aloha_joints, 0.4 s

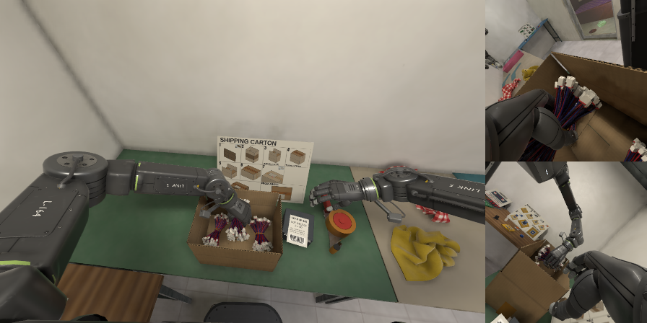R joints 90 73 -125 102 -15 47 68, 401 -232 1080, 2 44 -90, 7 90 44, 51, tips 12 8 104, 18 71 106, 3 71 105, -10 72 102, -23 73 92. L joints 73 29 -110 98 -88 43 135, 391 24 966, 4 14 -99, 31 94 15, 13, tips 12 -23 105, 17 -50 105, 3 -49 106, -10 -52 102, -23 -54 91. Torso joints 918. Base. Camera 130 1 1586, 66 1 -75, 2 -100 0
[1.275, 0.498, -1.919, 1.706, -1.539, 0.749, 2.355, 0.17, 0.012, -0.023, 0.105, 0.017, -0.050, 0.105, 0.003, -0.049, 0.106, -0.010, -0.052, 0.102, -0.023, -0.054, 0.091, 1.575, 1.271, -2.181, 1.778, -0.268, 0.826, 1.193, 0.63, 0.012, 0.008, 0.104, 0.018, 0.071, 0.106, 0.003, 0.071, 0.105, -0.010, 0.072, 0.102, -0.023, 0.073, 0.092, 0.918, 0.000, 0.000, 0.000]

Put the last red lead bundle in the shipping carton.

[1.216, 0.310, -2.059, 1.546, -1.781, 0.763, 2.571, 0.15, 0.012, -0.024, 0.104, 0.017, -0.049, 0.105, 0.003, -0.049, 0.106, -0.010, -0.052, 0.102, -0.024, -0.054, 0.091, 1.577, 1.272, -2.181, 1.779, -0.268, 0.826, 1.195, 0.63, 0.012, 0.008, 0.104, 0.018, 0.071, 0.106, 0.003, 0.071, 0.105, -0.010, 0.072, 0.102, -0.023, 0.073, 0.092, 0.917, 0.000, 0.000, 0.000]
